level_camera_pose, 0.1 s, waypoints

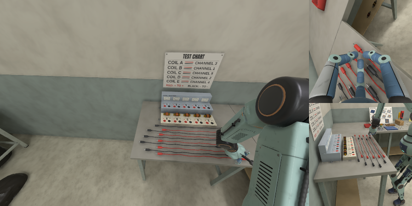R 511 646 253, 67 74 -4, -74 68 4, 14, tips 0 -15 146, 13 8 147, -13 8 147. Base. Camera 691, 0 66 75, 100 0 0
R628662313567574496426568504014t500500500i500500500m500500500 B500500500

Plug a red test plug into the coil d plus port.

R629663313567574496426568504015i501500500
